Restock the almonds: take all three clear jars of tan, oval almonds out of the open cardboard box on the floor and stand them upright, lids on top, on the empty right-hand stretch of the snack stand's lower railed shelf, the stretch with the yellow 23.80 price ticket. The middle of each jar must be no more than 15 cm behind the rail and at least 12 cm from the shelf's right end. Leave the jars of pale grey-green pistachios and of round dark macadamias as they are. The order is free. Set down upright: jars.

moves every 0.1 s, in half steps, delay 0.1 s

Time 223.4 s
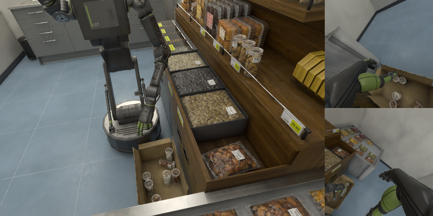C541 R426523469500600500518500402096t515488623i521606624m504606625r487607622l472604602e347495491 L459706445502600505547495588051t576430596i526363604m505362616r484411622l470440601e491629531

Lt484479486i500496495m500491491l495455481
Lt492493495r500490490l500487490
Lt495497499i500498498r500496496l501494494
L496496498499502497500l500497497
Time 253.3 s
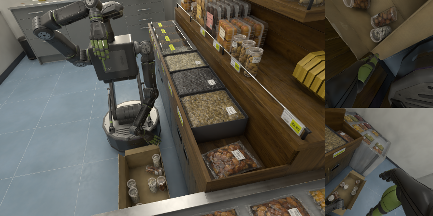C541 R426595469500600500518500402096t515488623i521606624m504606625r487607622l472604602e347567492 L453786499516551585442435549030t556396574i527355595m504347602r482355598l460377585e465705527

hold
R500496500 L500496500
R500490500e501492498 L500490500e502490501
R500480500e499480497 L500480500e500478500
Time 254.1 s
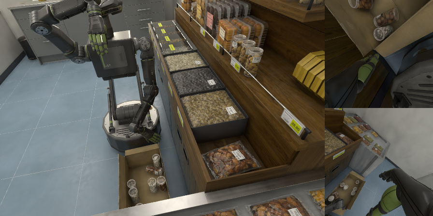C541 R426587469500600500518500402096t515488623i521606624m504606625r487607622l472604602e347561491 L453778499516551585442435550030t556396574i527355595m504347602r482355598l460377585e465699527

R500454500e502460501 L499454502e503462503
R500460500e500460500 L500460500e500460500
R500460500e500460500 L500460500e500460500
R500462500e500462500 L500460500e500460500
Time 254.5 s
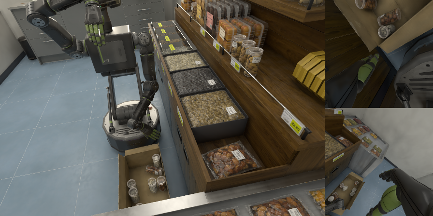C541 R426577469500600500518500402096t515488623i521606624m504606625r487607622l472604602e347552492 L453768499516551585442435549030t556396574i527355595m504347602r482355598l460377585e466690528

R500460500e500462500 L500460500e500462500
R500462500e500462500 L500462500e500462500
R499462502e500462500 L500462500e498462499
R499460502e501462498 L500460500e500462500
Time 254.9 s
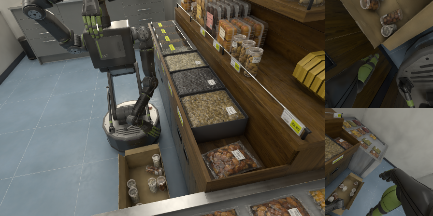C541 R426569469500600500518500402096t515488623i521606624m504606625r487607622l472604602e347543492 L453760499516551585442435549030t556396574i527355595m504347602r482355598l460377585e466682528

R500460500e501462498 L499460502e500460500
R500462500e500460500 L499462502e500460500
R499462502e500460500 L500462500e498460499
R499458502e500460500 L500458500e500460500
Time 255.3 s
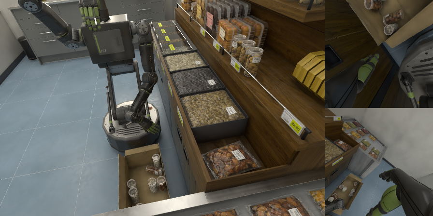C541 R426560469500600500518500402096t515488623i521606624m504606625r487607622l472604602e347534492 L453751499516551585442435549030t556396574i527355595m504347602r482355598l460377585e466673528

R500458500e500460500 L500458500e500460500
R500460500e500460500 L500462500e498460499
R501460503e500462500 L500460500e498460499
R499462502e500462500 L500460500e500460500
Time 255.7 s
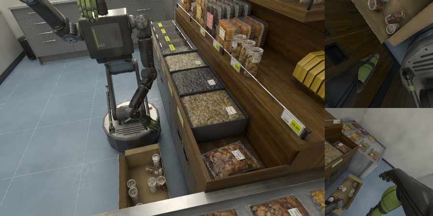C541 R426551469500600500518500402096t515488623i521606624m504606625r487607622l472604602e347526492 L453742499516551585442435549030t556396574i527355595m504347602r482355598l460377585e466664528

R499468502e497462497 L499468502e496460498
R499478502e497470497 L500478500e493464495
R499488502e499484497 L500488500e495480496
hold
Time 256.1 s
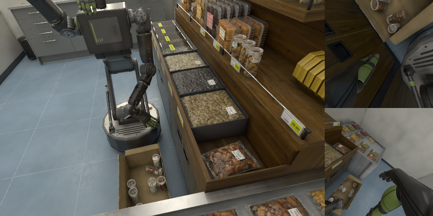C541 R426546469500600500518500402096t515488623i521606624m504606625r487607622l472604602e347518491 L453736499516551585442435549030t556396574i527355595m504347602r482355598l460377585e465656527

hold
hold
hold
hold
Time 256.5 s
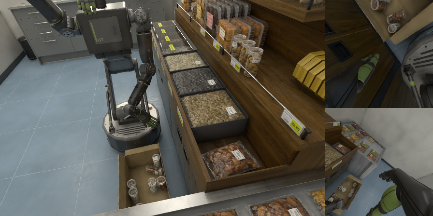C541 R426546469500600500518500402096t515488623i521606624m504606625r487607622l472604602e347517491 L453736499516551585442435549030t556396574i527355595m504347602r482355598l460377585e465655527

Li499502502
Lt507505503i499505506m500501502
Lt521527517i497515515m500510509r501504504l501500501
Lt518556535i496526521m500524517r503513512l503504505
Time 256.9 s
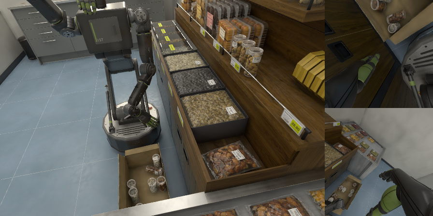C541 R426546469500600500518500402096t515488623i521606624m504606625r487607622l472604602e347517491 L453736499516551585442435549033t564403579i526361602m504350605r482356599l460377585e465655527

Lt488581545i496527519m500535518r504527520l506509510
Lt443590533i497524513m500532512r504524516l509515514
Lt447561516i498514507m500523506r503522511l508511509
Lt463533501r501514505
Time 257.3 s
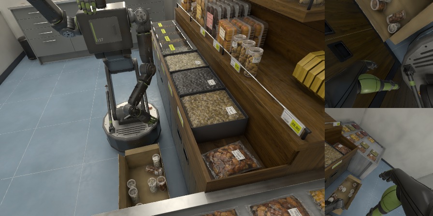C541 R426546469500600500518500402096t515488623i521606624m504606625r487607622l472604602e347517491 L453736499516551585442435549088t540491626i522390622m504386623r487382618l468389597e465655527

Lt486513497l502504503
Ll501501501
Lt496503499l501502502
Ll501502501
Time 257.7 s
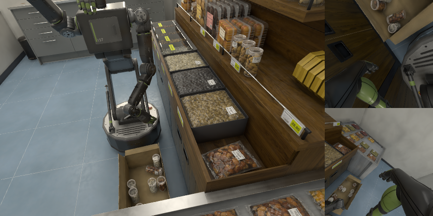C541 R426546469500600500518500402096t515488623i521606624m504606625r487607622l472604602e347517491 L453736499516551585442435549096t516512623i521394624m504394625r487393621l471394601e465655527

Lt499500500
hold
hold
Ll500501501
hold
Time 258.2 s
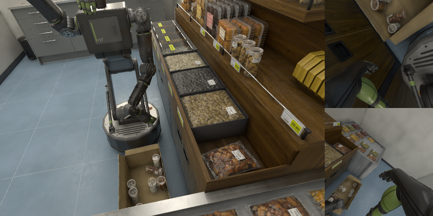C541 R426545469500600500518500402096t515488623i521606624m504606625r487607622l472604602e347517491 L453736499516551585442435549096t515513623i521394624m504394625r487393621l472395602e465655527

Ll501500500
hold
Ll500499500
hold
hold
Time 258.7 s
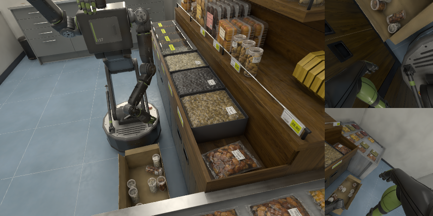C541 R426545469500600500518500402096t515488623i521606624m504606625r487607622l472604602e347517491 L453736499516551585442435549096t515512623i521394624m504394625r487393621l472396602e465655527

hold
hold
hold
hold
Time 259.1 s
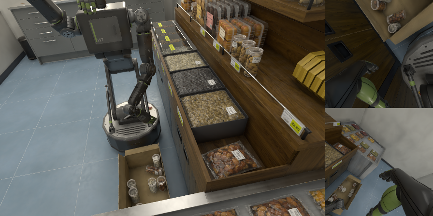C541 R426545469500600500518500402096t515488623i521606624m504606625r487607622l472604602e347517491 L453736499516551585442435549096t515512623i521394624m504394625r487393621l472395602e465655527

done
